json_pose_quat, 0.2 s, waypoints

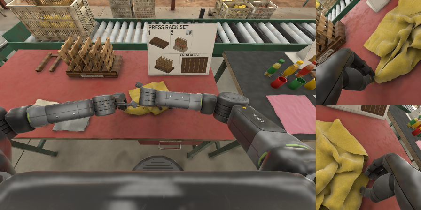R 425 -32 825, 0 -1 -100, 62 -78 1, 26, tips 15 27 125, 21 67 126, 4 68 126, -12 68 122, -28 70 109. L 399 182 851, 0 0 -100, -100 -2 0, 0, tips 13 -43 124, 22 -51 126, 2 -50 126, -12 -47 122, -28 -49 109. Base. Head 0 57. Camera 68 2 1416, 53 0 -85, 0 -100 0
{"right": {"position": [0.425, -0.032, 0.825], "rotation": [0.003, 0.944, 0.331, -0.001], "gripper": 0.026, "thumb": [0.015, 0.027, 0.125], "index": [0.021, 0.067, 0.126], "middle": [0.004, 0.068, 0.126], "ring": [-0.012, 0.068, 0.122], "little": [-0.028, 0.070, 0.109]}, "left": {"position": [0.399, 0.182, 0.851], "rotation": [0.001, 0.716, -0.699, -0.002], "gripper": 0.000, "thumb": [0.013, -0.043, 0.124], "index": [0.022, -0.051, 0.126], "middle": [0.002, -0.050, 0.126], "ring": [-0.012, -0.047, 0.122], "little": [-0.028, -0.049, 0.109]}, "base": [0.000, 0.000, 0.000], "head": [0.001, 1.002]}

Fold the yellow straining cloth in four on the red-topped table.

{"right": {"position": [0.424, -0.034, 0.821], "rotation": [0.004, 0.944, 0.331, -0.001], "ring": [-0.012, 0.069, 0.122], "little": [-0.028, 0.071, 0.109]}, "left": {"rotation": [0.000, 0.717, -0.697, -0.002], "thumb": [0.022, -0.084, 0.097], "index": [0.018, -0.023, 0.111], "middle": [0.005, -0.037, 0.118], "ring": [-0.012, -0.047, 0.121]}, "head": [0.004, 1.001]}
